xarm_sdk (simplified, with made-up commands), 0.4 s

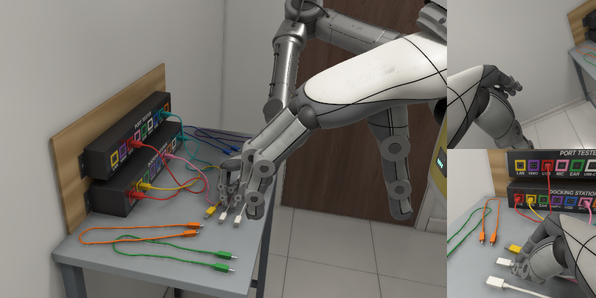R 568 -100 29, 13 56 -82, 97 -24 0, 0, tips 17 41 134, 17 60 136, 7 47 80, -11 44 71. L 462 403 396, 0 0 -100, -100 0 0, 104, tips 9 10 133, 25 -112 135, 6 -113 135, -11 -113 131. Base. Camera 535 696 585, 6 -89 -46, -100 -8 4
right.set_servo_cartesian([568.5, -100.4, 28.9, -179.8, -35.2, 76.2])
right.set_gripper_position(0)
right.move_thumb(16.9, 40.9, 134.5)
right.move_index(17.3, 60.0, 135.9)
right.move_middle(6.6, 47.1, 80.4)
right.move_ring(-10.8, 43.7, 71.1)
left.set_servo_cartesian([462.1, 403.5, 396.4, 179.9, 0.0, -90.0])
left.set_gripper_position(850)
left.move_thumb(8.8, 9.9, 133.1)
left.move_index(24.9, -112.5, 134.8)
left.move_middle(6.5, -112.6, 135.3)
left.move_ring(-11.4, -113.2, 131.3)
base.move(0.0, 0.0, 0.0)

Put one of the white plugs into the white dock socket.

right.set_servo_cartesian([569.4, -98.7, 28.2, -179.8, -35.2, 76.4])
right.move_thumb(16.4, 38.4, 134.5)
right.move_index(16.8, 63.0, 135.9)
right.move_middle(6.6, 47.1, 80.6)
right.move_ring(-11.1, 43.5, 71.9)
left.set_servo_cartesian([462.3, 403.4, 396.1, 179.9, 0.0, -90.0])
base.move(-0.1, 0.0, 0.0)
